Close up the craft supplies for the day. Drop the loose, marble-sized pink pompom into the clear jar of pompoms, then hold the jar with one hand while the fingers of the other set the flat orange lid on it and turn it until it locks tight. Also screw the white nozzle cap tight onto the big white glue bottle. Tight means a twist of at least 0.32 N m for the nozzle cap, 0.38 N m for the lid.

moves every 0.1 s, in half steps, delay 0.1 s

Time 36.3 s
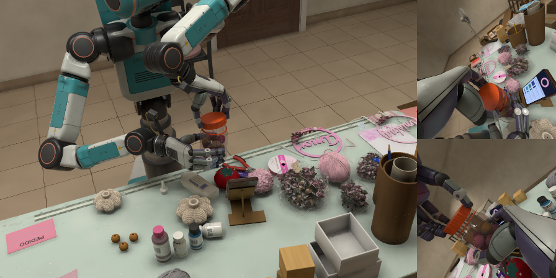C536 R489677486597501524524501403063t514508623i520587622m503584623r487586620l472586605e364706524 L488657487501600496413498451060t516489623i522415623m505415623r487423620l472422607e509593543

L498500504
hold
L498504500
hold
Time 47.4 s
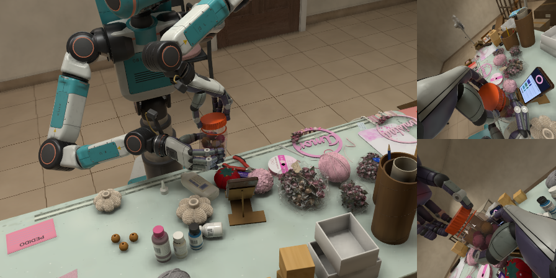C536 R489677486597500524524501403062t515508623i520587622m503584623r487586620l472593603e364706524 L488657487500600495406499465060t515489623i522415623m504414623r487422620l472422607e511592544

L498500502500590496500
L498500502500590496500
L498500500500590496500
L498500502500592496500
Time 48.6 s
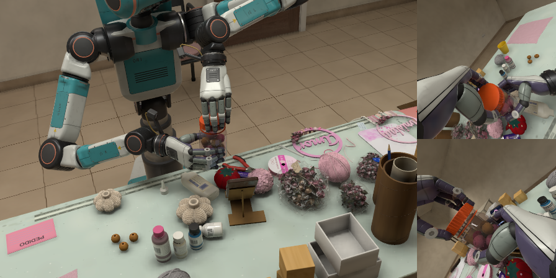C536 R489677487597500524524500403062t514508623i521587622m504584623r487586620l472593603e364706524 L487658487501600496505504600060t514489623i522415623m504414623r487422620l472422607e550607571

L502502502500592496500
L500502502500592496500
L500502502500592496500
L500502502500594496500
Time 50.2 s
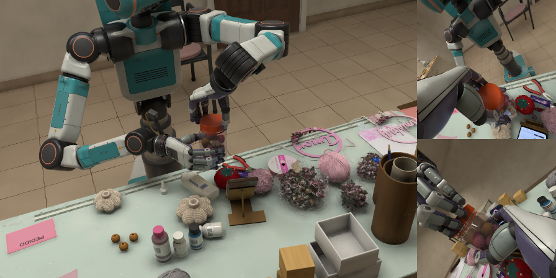C536 R489677486597500523523500403062t513508623i521586622m504584623r487587620l472593603e364706525 L488659487499600495565497424059t517490623i522415623m504415623r488423620l472422607e531629540

L500502500499548494500
L500500502499548494500
L502502502499548494500
L502502500499548494500
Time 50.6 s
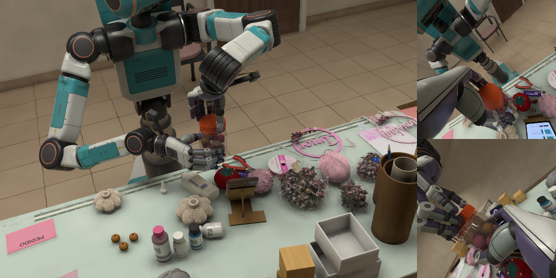C536 R489677486597500523523500403062t514508623i521586622m504584623r487587620l472593603e364706525 L488659487499600495538496408059t516490623i522415623m504415623r488423620l472422607e524619537

L502502500501548494500
L502500500501546494500
L502500500499546494500
L504502502499548494500
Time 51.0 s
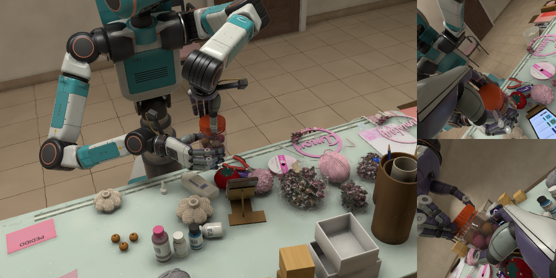C536 R489677486597500523523500403062t514508623i521586622m504584623r487586620l472593603e364706525 L488659487499600495503495400059t516490623i522415623m504415623r488423620l472422607e515608536

L504502502499548494500
L502502502499548494500
L502502502499536494500
L502502504500518496500t497468490
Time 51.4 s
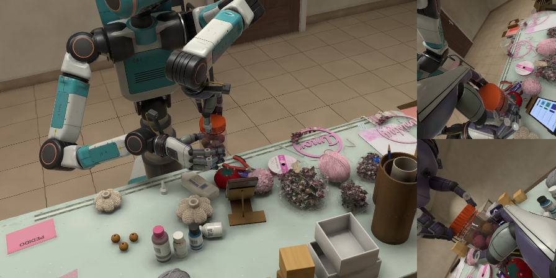C536 R489677486597500523523500403062t514508623i521586622m504584623r487586620l472593603e365706525 L488659487499600495468495405059t516490623i522415623m504415623r488423620l472422607e512604537

hold
hold
hold
L500502502
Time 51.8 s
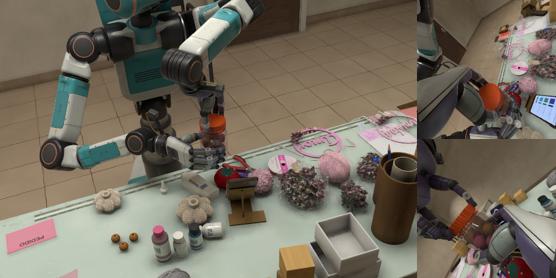C536 R489677487597500524524500403062t514508623i521586622m504584623r487587620l472593603e365707525 L488659487498600495457494410059t515490623i522415623m504415623r488423620l472422607e512604538

L500502502500502496500
hold
L502502504502500496500
L504502504
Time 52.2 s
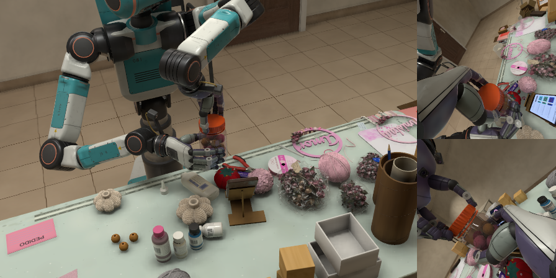C536 R489677486597500523523500403062t514508623i521586622m504584623r487587620l472593603e364707525 L488659487498600494456494411059t515490623i522415623m504415623r488423620l472422607e512604537

hold
hold
Rt506539488m500490499 L500498502500500500500
hold
L500500502
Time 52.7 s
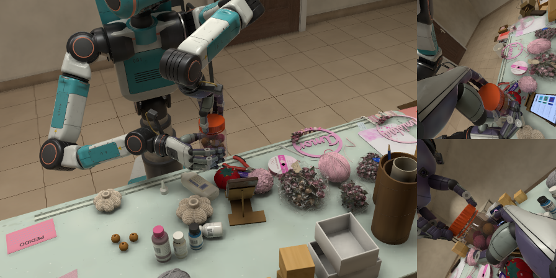C536 R489677487597500523523500403062t514508623i521586622m504584623r487587620l472593603e365707525 L487659487497600494456494410059t515490623i522415623m504415623r488423620l472422607e512604537

hold
Lt498470492i498521499m501514498
Lt499486498i499509500m501506499r500502500
Lt500501500i500500499m500499500r500499500
Li500499500l500499500
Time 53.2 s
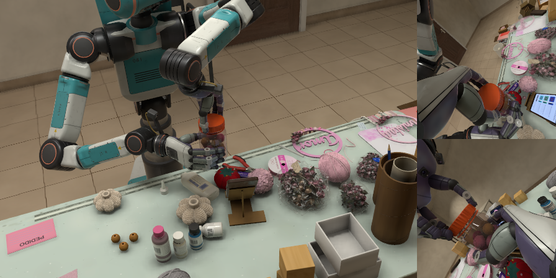C536 R489677487597500523523500403062t515508623i521586622m504584623r487587620l472593603e364706525 L487659487497600495456494410060t516490623i522415623m504415623r488423620l472422607e512604537

Lt499500500m500499500
Lt499500500i500499501m500499500r500498500l500498500
L500500502t498501499i500499500m500498500r500497500l500497499
L502500500t498504499i500496499m500495500r500493500l500494499
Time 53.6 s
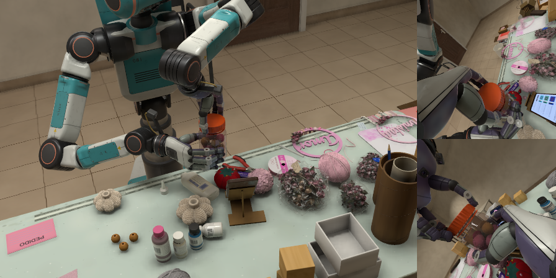C536 R488677486597500523523500403062t516508623i521586622m504584623r487586620l472593603e364706525 L487659487498600495456495411065t517493623i522412623m504413623r488422620l472421607e512604537

L504500500t498508498i499493498m500492500r500487500l500491497e494490503
Lt499509499i498490497m500490500r500486500l501491497
L500498502t500506500i499493498m500491500r500488500l500489496
Li500498499m500495500l500492497
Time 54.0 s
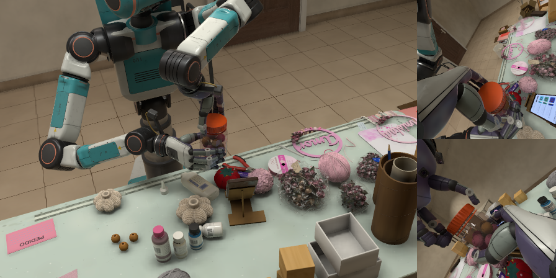C536 R489677486597500524524500403062t517508623i521587622m504584623r487585620l472593603e364706524 L487659487498600495456495410080t515500622i522405622m504405623r488409620l472412605e511602538

Rt501539488r500495500 Li500501500m500499500
L500498500500492498500t500499500m500502500
L502500500502478498500e494502497
L504502502502456500500
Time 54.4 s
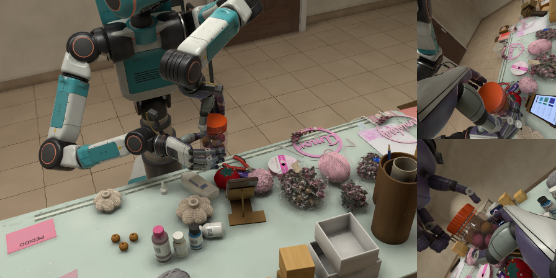C536 R489677486597500524524500403062t517508623i521587622m504584623r487585620l472593603e364706524 L488659487499600495458495409086t515503622i521403621m504401623r488403620l472404601e511603537

L502500502500432502500
L502500504498416504500
L500500504498410504500
Rt500539488i500474498 L500498504501410506500
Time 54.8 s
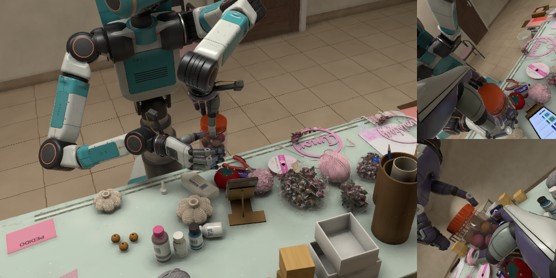C536 R489677486597500524524500403062t517508623i521587622m504584623r487585620l472593603e364706524 L488660487500600495504495400084t515502622i521403621m504403623r488403620l472404601e514605537

L498498502501410506500
L498500502500408504500e576526539
L498498504498408504500e591546545
L500498504498410504500e588546554
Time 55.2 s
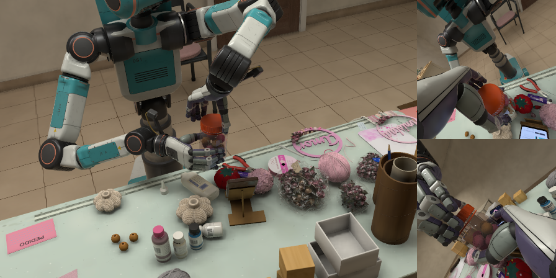C536 R489677486597500524524500403062t516508623i521587622m504584623r487585620l472593603e364706524 L488660487501600496567496426084t515502622i521403621m504403623r488403620l472404601e527609543

L498496504499414506500
L498498502500432504500
L498498500500456502500
L498498500498478502500
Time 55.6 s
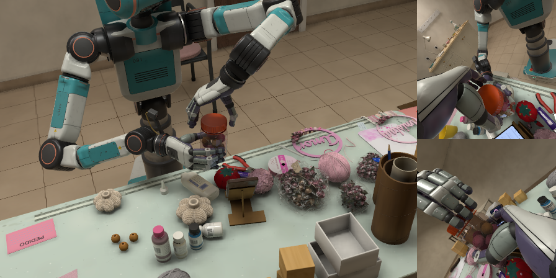C536 R489677487597500524524500403062t516508623i521587622m504584623r487585620l472593603e364706524 L488660488500600496598499479084t515502622i521403621m504403623r488403620l472404601e542614555

L498500500
hold
L500500502500500500500
hold
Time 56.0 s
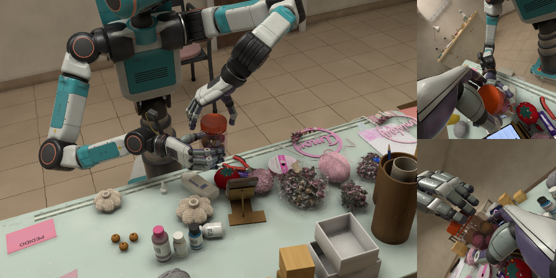C536 R489677486597500524524500403062t516508623i521587622m504584623r487585620l472593603e364706524 L488660488500600495599500489084t515502622i521403621m504403623r488403620l472404601e544614557

Rt500539488r501495500 Lt500499500i500508502r500499500
Lt500496500i500516502m500504500r500502500l500503501
Lt500492500i500518502m500508500r500506500l500506503
Lt500490500i500515500m500510500r500510500l500508503
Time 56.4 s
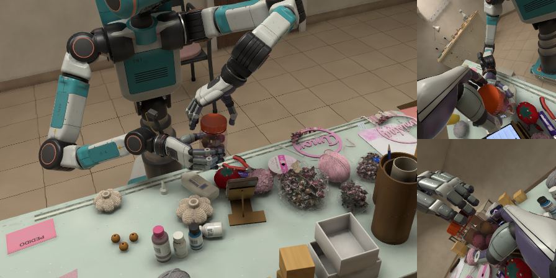C536 R489677486597500524524500403062t514508623i521587622m504584623r487586620l472593603e364706524 L488660488500600495599500489079t515501622i521410623m504403623r488403620l472405602e544614557

Lt500489500i500499500m500511500r500510499
Lt500502500i500498500m500511500r500510499l500507502
Lm500511500r500510500l500507502
Lt500499500i500503500m499500500l500507502
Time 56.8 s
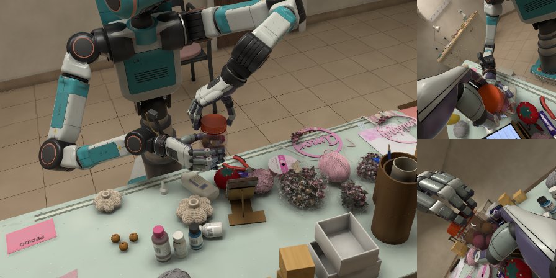C536 R489677486597500524524501403062t514508623i521587622m504584623r488586620l472593603e364706524 L488660488500600495599500489064t515494622i521416623m504415623r488413619l472412605e544614557

L500500500t501481499i499509500m500500499
L502500500t502468496i499515499m500503499
R500498502 L502498502t502465494i499519499m500509499
Lt502468494i499520498m500510498
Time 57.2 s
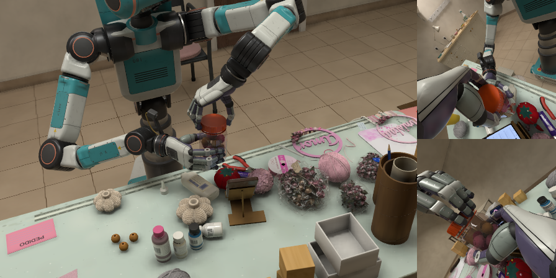C536 R489677486597500524524501403062t514508623i521587622m504584623r488586620l472593603e364706524 L488660488500600495599499489061t515492622i521417623m504416623r488422620l472420607e544614557

Lt502467492i499525497m500515497r500504500l500503501
Lr500506499
L496500500m501514498
hold
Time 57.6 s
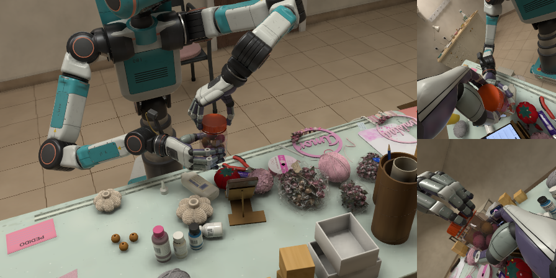C536 R489677486597500524524500403062t514508623i521587622m504584623r488586620l472593603e364706524 L488660488500600495599499489060t515491623i521417623m504416623r487423620l472422607e545614557

Rt503538488r500495500 L498500500500508500500
L500500500500518500500t501466491
L500502500500524500500
L500502502500526498500
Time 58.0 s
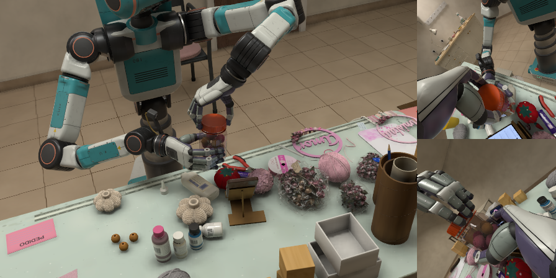C536 R489677486597500524524500403062t514508623i521587622m504584623r487586620l472593603e364706524 L488660488500600495598499482060t517491623i521417623m504416623r487424619l472423607e543615555

L498502502500526498500t498466491
L498502500502528500500
L500502500502528500500
L500502502500526500500t497466491
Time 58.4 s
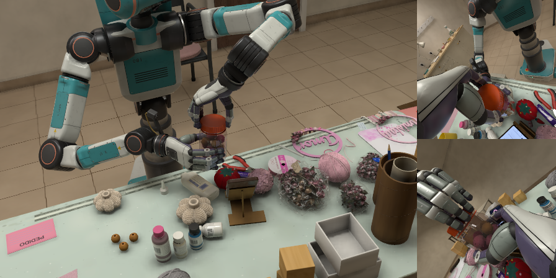C536 R489677486597500523523501403062t514508623i521587622m504584623r487586620l472593603e364706524 L488660488500600495593498463059t517491623i521417623m504416623r487424619l472423607e540617551

L498500502500526500500
L500502500500526498500
L498502498500528498500
L498502500502528500500
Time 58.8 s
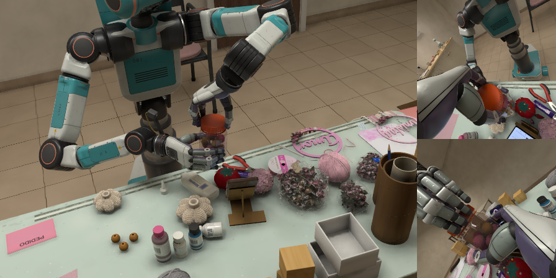C536 R489677486597500523523501403062t514508623i521587622m504584623r487586620l472593603e364706524 L488660488500600495584497446059t516491623i521417623m504416623r487424619l472423607e537618547

L498502500502528500500t497466491i500524497
L500502500502526500500
L498502502502526498500
L500502502500526498500
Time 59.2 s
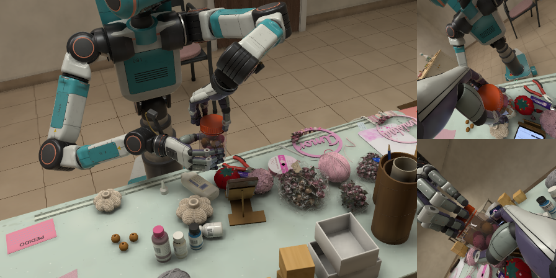C536 R489677486597500523523501403062t515508623i521587622m504584623r487586620l472593603e364706524 L488660488500600495571496430059t515491623i522417623m504416623r487423619l472423607e532619543

L500502502500528500500
L500502502502528500500
L498502502502526500500
L498502502502526500500
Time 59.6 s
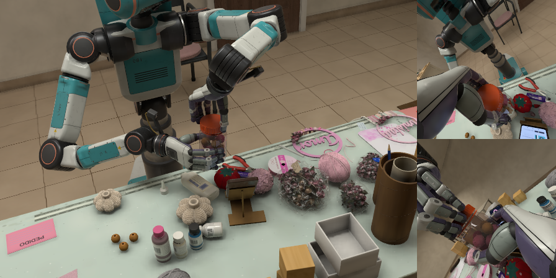C536 R489677486597500523523501403062t515508623i521587622m504584623r487586620l472593603e364706524 L489660488500600494556495417059t515491623i522417623m504416623r487423619l472423607e529619540

L500504502502528498500
L498504500502528498500
L498502500504524500500t495466491r501503500
L500502502504516500500
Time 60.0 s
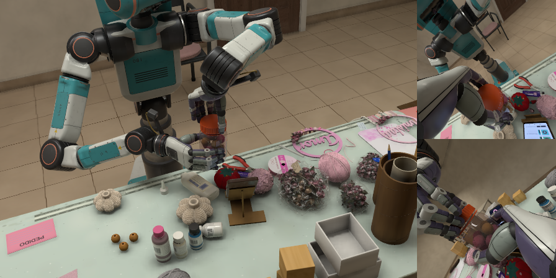C536 R489677486597500523523501403062t515508623i521587622m504584623r487586620l472593603e365707525 L489660487500600494540494408059t517491623i521417623m504416623r487424619l472423607e526620538

R500496502 L498502504502512500500
L500502502502512500500t492466490r501503500
L502502502502512500500
R502496502 L500502504502512500500
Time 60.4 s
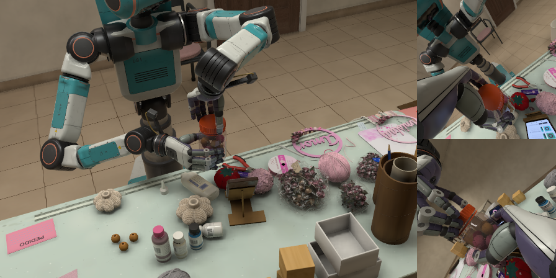C536 R488677486598500522522501402062t515508623i521586622m504584623r487585620l472593603e365707525 L488660487500600494532494405059t518491623i521417623m504417623r488424619l472423607e523618537

L500504504502512500500
L498502502504512500500
L498502502504512500500t490466490r500504499
R498496500 L498502502502514498500
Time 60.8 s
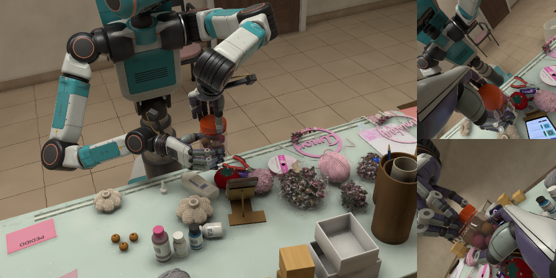C536 R489677486598500522522501402062t515508623i521586622m504584623r487585620l472593603e365708526 L489660487500600494525494403059t518491623i521417623m504417623r488424620l472423607e522616537

L498504502502514500500
L498502502502512500500
L500502504504512500500t489466490m502513498r501503500
L500502504504514500500
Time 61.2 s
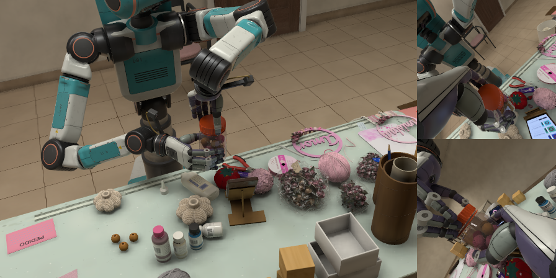C536 R489677486598500522522501402062t515508623i521586622m504584623r487585620l472593603e365708526 L488660487500600494519494402059t518491623i521417623m503417623r487425619l472423607e521614537

L498502502502514500500t488466490
L498504502502514498500
R500498500500500500500 L500498500500500500500t487466489r501504499
L500498502
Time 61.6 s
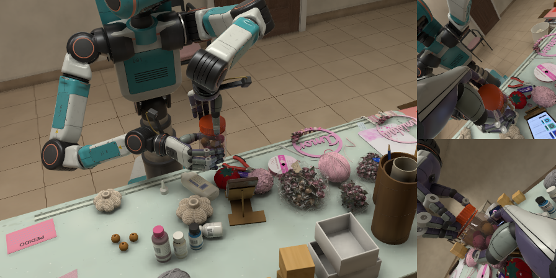C536 R489677486598500521521501402062t515508623i521586622m504583623r487585620l472593603e365708526 L488660487500600494513494401059t517491623i521417623m504417623r487424620l472423607e519612537

hold
L498500504
R500500502
R500500500t501538490i500476499
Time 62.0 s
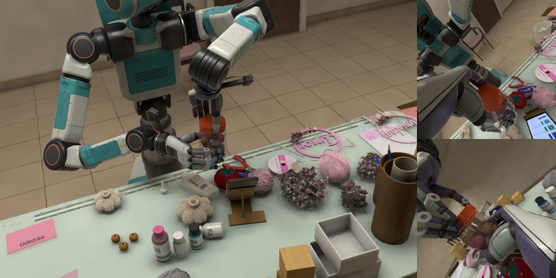C536 R489677486598500520520501402062t515508623i521586622m504583623r487585620l472593603e366709527 L488660487500600493516493402059t514491623i521417623m504416623r487423620l472423607e520612538

Rt500519497i500488500m500496499r500498500
Rt499500500i500499500m500501500r500501500
Rt500499500i500501500l500501500
Rr500502500 Lt494468490m501515497r501505500
